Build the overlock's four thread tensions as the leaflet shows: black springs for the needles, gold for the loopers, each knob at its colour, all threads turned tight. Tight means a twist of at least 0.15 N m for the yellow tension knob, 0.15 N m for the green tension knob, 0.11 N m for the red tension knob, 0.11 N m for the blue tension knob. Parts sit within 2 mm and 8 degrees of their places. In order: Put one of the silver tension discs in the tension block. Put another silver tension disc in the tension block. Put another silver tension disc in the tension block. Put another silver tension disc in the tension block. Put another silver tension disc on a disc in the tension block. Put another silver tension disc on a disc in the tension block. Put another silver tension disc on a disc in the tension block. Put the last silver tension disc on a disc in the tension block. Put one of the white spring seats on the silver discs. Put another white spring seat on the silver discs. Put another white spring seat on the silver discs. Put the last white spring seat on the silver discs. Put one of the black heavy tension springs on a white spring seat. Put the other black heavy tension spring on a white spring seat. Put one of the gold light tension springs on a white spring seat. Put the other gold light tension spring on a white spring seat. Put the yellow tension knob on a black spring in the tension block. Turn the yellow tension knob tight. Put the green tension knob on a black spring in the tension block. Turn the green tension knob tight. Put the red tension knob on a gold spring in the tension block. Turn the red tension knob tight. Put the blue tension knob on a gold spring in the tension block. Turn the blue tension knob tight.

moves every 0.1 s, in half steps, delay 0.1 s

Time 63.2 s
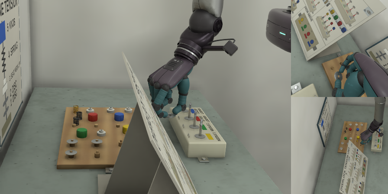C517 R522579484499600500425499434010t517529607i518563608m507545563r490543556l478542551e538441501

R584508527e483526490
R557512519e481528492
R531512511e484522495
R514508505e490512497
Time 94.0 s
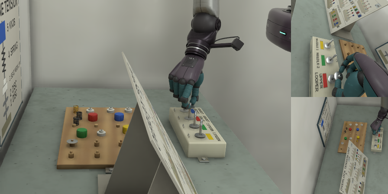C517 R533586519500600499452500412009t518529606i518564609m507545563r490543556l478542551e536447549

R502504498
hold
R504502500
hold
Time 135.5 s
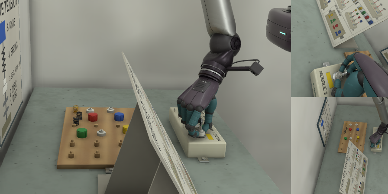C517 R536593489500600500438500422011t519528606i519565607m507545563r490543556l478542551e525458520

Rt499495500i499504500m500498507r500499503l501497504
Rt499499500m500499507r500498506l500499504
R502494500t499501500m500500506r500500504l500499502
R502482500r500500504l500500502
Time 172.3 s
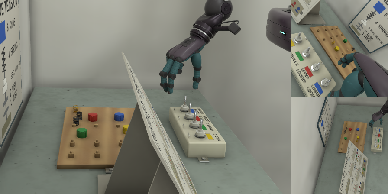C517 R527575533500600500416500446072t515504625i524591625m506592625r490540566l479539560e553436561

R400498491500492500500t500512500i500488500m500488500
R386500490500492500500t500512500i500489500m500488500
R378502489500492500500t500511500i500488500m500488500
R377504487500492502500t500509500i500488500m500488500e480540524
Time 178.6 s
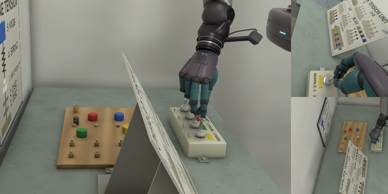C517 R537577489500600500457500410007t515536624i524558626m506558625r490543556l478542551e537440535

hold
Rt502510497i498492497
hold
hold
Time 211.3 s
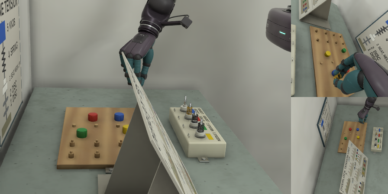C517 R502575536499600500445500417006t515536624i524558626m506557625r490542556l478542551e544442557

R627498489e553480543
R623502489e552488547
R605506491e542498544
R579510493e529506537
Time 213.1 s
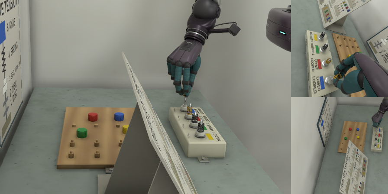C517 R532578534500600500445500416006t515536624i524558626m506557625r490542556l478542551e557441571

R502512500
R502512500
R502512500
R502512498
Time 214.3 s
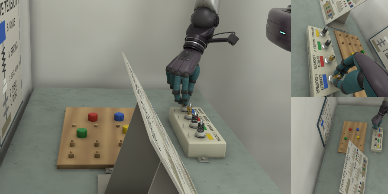C517 R532585534500600500445500416006t515536624i524558626m506557625r490542556l478542551e554447575

R504500502
R502500502
hold
R498500498t502510497i499493497m500497498r500501499
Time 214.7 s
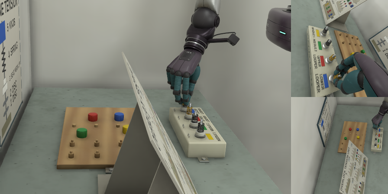C517 R532585534500600500445500416006t515536624i524558626m506557625r490542556l478542551e554448575

R500502498
R502504498
R504504498
hold
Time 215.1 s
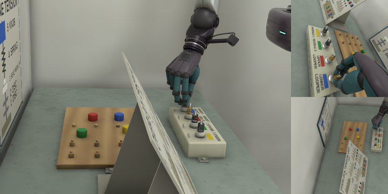C517 R532586534500600500445500416006t515536624i524557625m506557625r490543556l478542551e554448575

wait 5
R502500498
hold
hold
hold
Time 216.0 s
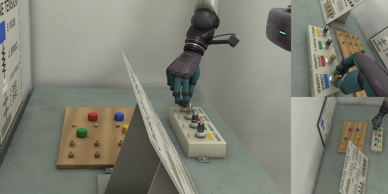C517 R532586533500600500445500416006t515536624i524557625m506557625r490543556l478542551e554449576

Rt502508497i498494498m500497499
Rt501504499i499498499m500499500
Rt500499500i500501500m500501500
Rt500497500i501503500m500503500
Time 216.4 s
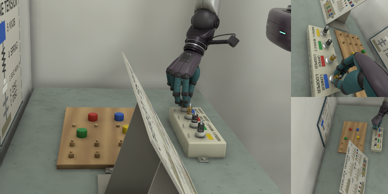C517 R532586533500600500445500416008t515535624i524558625m506558625r490543556l478542551e554449576

Rt500496500i500504500m500505500
Rt500488500i500512500m500512500r500500503l501498502
Rt500490500r500499504l500499503
Rr500498507l501498505
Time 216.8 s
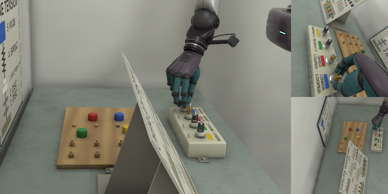C517 R532586533500600500445500416029t515525624i524569625m506569625r490542558l478541553e554449576

Rl500499504
Rr500501503
R502498500r500500502l500500502
R502490500r500500502
R502480500r500499502l500500502
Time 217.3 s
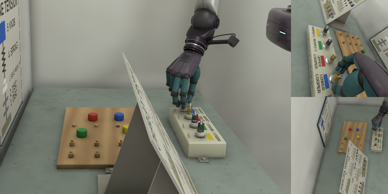C517 R532586533500600500445500416033t514523624i524571625m506571625r490541564l478540558e554448575

R502464498
R500454498l501500501
R483454485500494500500r500500501
R457464468500484500500
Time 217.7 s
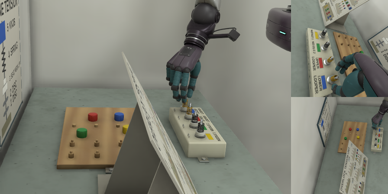C517 R532579533500600500445500416033t514523624i524571625m506571625r490540566l479540559e556441570

R426480447500474500500
R403494433500466500500e433506420
R394508425500462500500e421522417
R390518422500460500500e419536413
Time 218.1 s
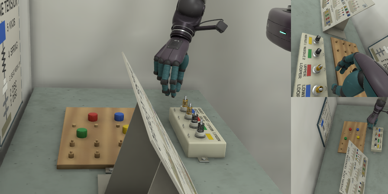C517 R518576524500600500460500408033t514523624i524571625m506571625r490541566l479540559e545440556

R394528423500460500500
R398540425500462500500
R419548441500466502500
R443552459500472502500
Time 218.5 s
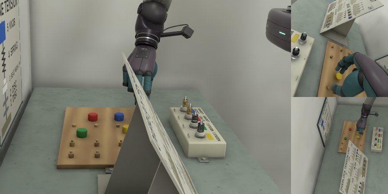C517 R499582510501600500483500401033t514523624i524571625m506571625r490541566l479540559e531451541

R471540481500482502500
R489524493
hold
hold
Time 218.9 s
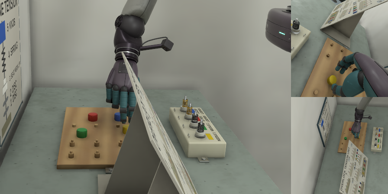C517 R494589506500600500494500400033t514523624i524571625m506571625r490541566l479540559e527457538

hold
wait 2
R502498502500498500500
hold
hold
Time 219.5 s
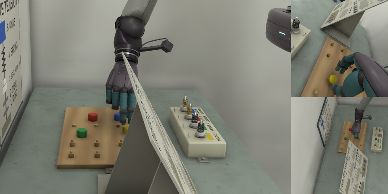C517 R494589506500600500494500400033t514523624i524571625m506571625r490541566l479540559e527457538

hold
R502514500
R502526500
R502536500
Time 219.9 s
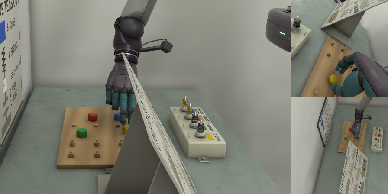C517 R494591506500600500495500400033t514523624i524571625m506571625r490541566l479540559e526459538

R502532500e489532513
R502524502e493524511
R502516502
hold
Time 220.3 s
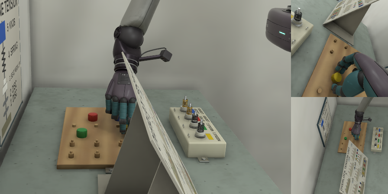C517 R494596506500600500494500400033t514523624i524571625m506571625r490541566l479540559e525463539

hold
hold
Rt501504500i500495500m500496500
hold
Rt500504500i500495500m500496500
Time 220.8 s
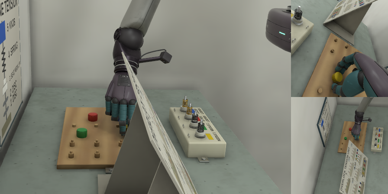C517 R494597506500600500494500400029t515525624i524568625m506569625r490541566l479540559e525464539

Rt500503500i500495500m500496500
Rt500503500i500495500m500496500
Rt500503500i500495500m500496500
Rt500504500m500496500
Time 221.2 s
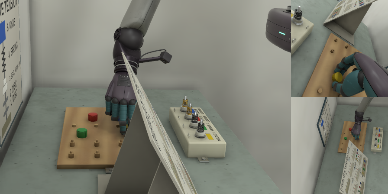C517 R494596506500600500494500400020t515528624i524562626m506563625r490541566l479540559e525464539

Rt500499500i499500500m500496500
R502500500t500504499i499497499m500499499
Rt501510497i499495498m500498498r500500497l500500498
R502498500t501512497m500498498
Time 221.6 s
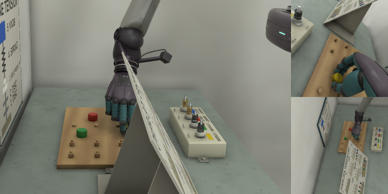C517 R494597506500600500494500400018t515528624i524561625m506562625r490541566l479540559e525464539

R502490500i499495499m500497499r500500497l501500497
R502480500m500496499r500500497
R502464500r500500497l501500498
R504452500i499493498m499495498r500500497l500500498
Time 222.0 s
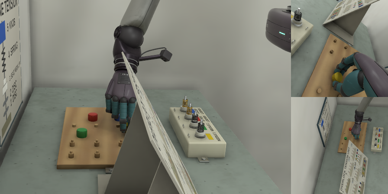C517 R494595506500600500494500400017t515530624i524562626m507563625r490540562l479540556e525462539

R512440495500492500500r500500497l500500498
R527436490500482500500t501510497l500500498
R552436480500470500500r500501497l500501498e526442480
R575442470500462500500t501511497l500501498e528444478
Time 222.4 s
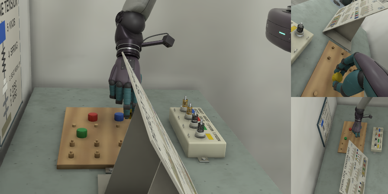C517 R496584505500600500501500400017t515530624i524561626m506562625r490540559l479540553e528454536

R591454464500458500500e526450476
R600466460500458498500t502513497i498493497m500494498r500501499l500501499e523458472
R604476459500458498500i498492497
R604484457500456498500r499501499l500501499
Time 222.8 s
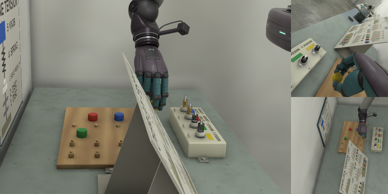C517 R515576498500600500529500404016t515530624i524561625m506562625r490542557l478541551e534443531

R606490457500456500500t502514496r499501499
R602496459500458500500
R587504467500464500500e502496476
R566510476500470498500
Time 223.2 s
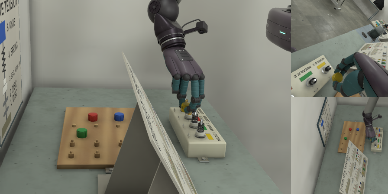C517 R531575491499600500551501414016t515530624i524561625m506562625r490542556l478542551e536440526

R539512487500482498500
R519508494
R506504499498498500500
hold
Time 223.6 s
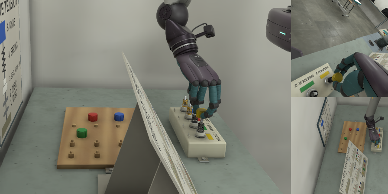C517 R537577489500600500559500420016t515530624i524561625m506562625r490542556l478542551e535440524

R502500502
R502500502500500500500
hold
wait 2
R504500500
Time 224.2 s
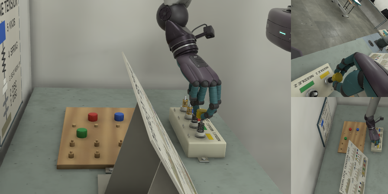C517 R537577489500600500560500420016t515530624i524561625m506562625r490542556l478542551e535441524

R504502500
R504506500
R502506502
R502506502
R502506502
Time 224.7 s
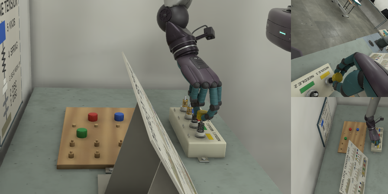C517 R537578488500600500560500420016t515530624i524561625m506562625r490542556l478542551e534442524

R502508500
R502510500
R502508500
R502506502
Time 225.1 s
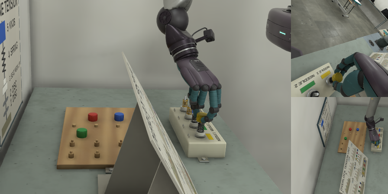C517 R537580488500600500560500420016t515530624i524561625m506562625r490542556l478542551e533443524

hold
hold
R502498500
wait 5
R502500502500516500500t501520494i498489497m500492497r500501500
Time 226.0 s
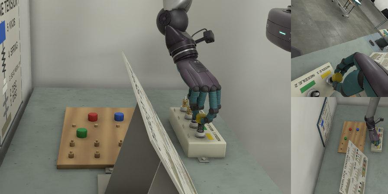C517 R537580488500600500560500420016t515530624i524561625m506562625r490542556l478542551e533443524

R502500502500534500500t502522492m500491496
R502500502500566500500i498488496m500491496
R500500500500590502500e517518634
R500500502500586502500
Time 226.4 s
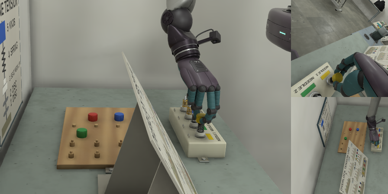C517 R537580488500600500537500407015t513530624i524560625m506561624r490543556l478542551e534444536

R502500502500564500500
R500500502500544500500t504522493i498489496e524548620
R510502501500534498500e537582648
R508502503500534500500e559624682
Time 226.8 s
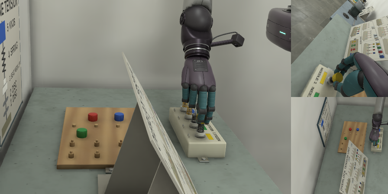C517 R537580488500600500498500400015t513530624i524560625m506561624r490543556l478542551e538453560

R504500502500534500500e573648679
R500500502500542502500e581660654
R502500502500560502500t508521493m500489496e588674620
R502502500500580502500
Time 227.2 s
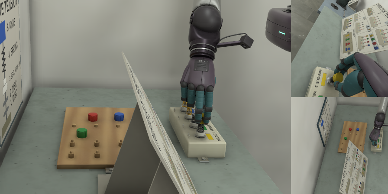C517 R538580489501600500479501402014t511531623i524559625m506563625r490543556l478542551e548472583

R500500500500598502500e591716562
R500500500500610502500
R500500500500602502500t508520493i497488496m499487495e534680479
R500500500500580502500
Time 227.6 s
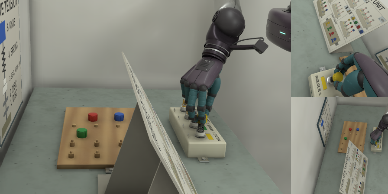C517 R538580489501600500431501427015t513532624i525561625m506563625r490543556l478542551e563508596

R502502500502556502500e445526461
R504502500502544500500i497486495m500490496e384432450
R502500498502540500500e369412438
R502500498500540500500
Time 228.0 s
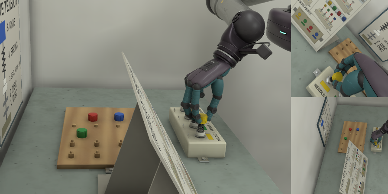C517 R537580489500600500406500465015t516532624i524562626m505561625r490543556l478542551e551514587

R502500498500552500500e443530439
R502500500500578500500t502521493m501491496e428548407
R502500500502584500500e417538392
R502500498502558502500
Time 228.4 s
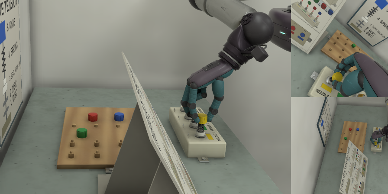C517 R537580489501600499400501502015t516531624i524561626m506561625r490543556l478542551e539519573

hold
R504500500502506500500
Rt502519494i498488496m500492497
Rt502515496i498490497m500494498
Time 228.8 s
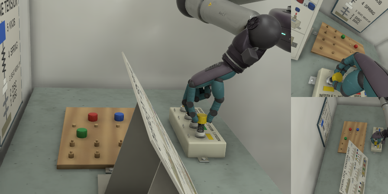C517 R537580489500600500402500520015t515531624i524561626m506561625r490543556l478542551e536521568

Rt502517495i498489496m500492497
R502500500500496500500t501509497i499494498m500496498e496486502
R502500500500488500500t500501500i500499500m500499500e492468503
R502500500500466500500t500498500i500502500m500502500
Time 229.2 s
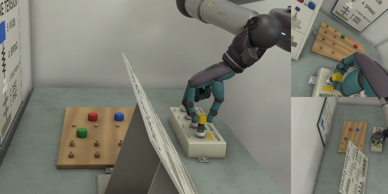C517 R537580489500600500402500519016t515530624i525561626m506562625r490543556l478542551e536518569

R502500500500428500500t500496500i499504500m500504500
R502500500498396500500i499504500m500504500e547358588
R504500502498374500500i500503500e591374612
R504500504500366498500t500499500m500501500e609400608
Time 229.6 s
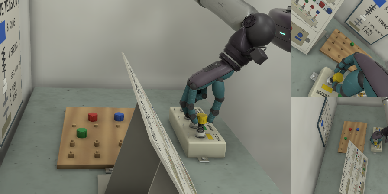C517 R537581488500600501404500473024t515526624i524565626m506566625r490543556l478542551e541498581

R504498504498364500500t500501500i500502500r500498503l500498504e588398572
R500496502496370500500t500501500r500497504l500499503e531370511
R500494500494384499500l500500503e475340444
R498496498494398499500r500500502l501500502
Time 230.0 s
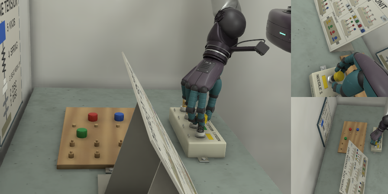C517 R538581489501600502454502411026t515527624i524568626m506568625r490541559l478541554e549476586

R496496496496404502500l501499502
R494494495498406502500r500500501
R496494498498406500500t500499500r500500501
R498494500500398498500r500500502l500500502
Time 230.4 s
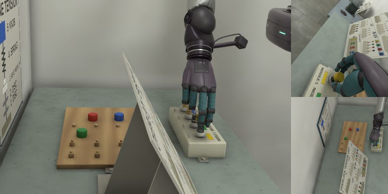C517 R538581489499600500505500400025t515527624i524568626m506567625r490541561l478540556e538454561

R502498502500384498500r500500502e469466307
R504500502502372498500i500499499r500500502e480484291
R504500502502366498500r500500502l500500501e497496281
R502500500502364500500t500501500r500500502e521506279
